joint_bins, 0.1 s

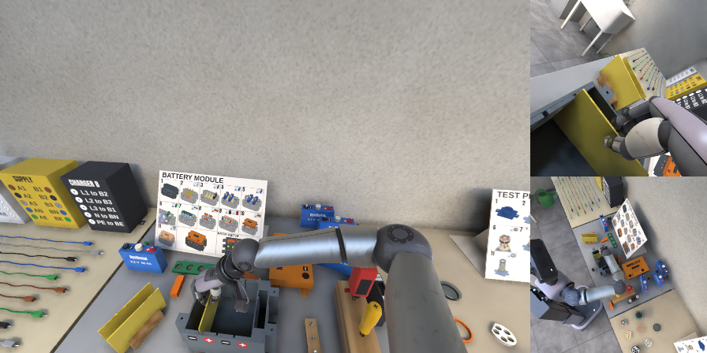R joints 98 42 68 109 -85 -33 -8, 460 19 107, 3 5 -100, 33 94 5, 0, tips 13 34 104, 20 45 105, 4 44 105, -8 36 47. Torso joints 823. Base. Head -18 32. Camera 136 -29 668, 81 -26 -53, -30 -95 0

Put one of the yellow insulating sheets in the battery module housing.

127 128 127 128 127 129 128 0 128 124 130 129 130 129 128 130 130 128 128 128 128 128 128 128 128 128
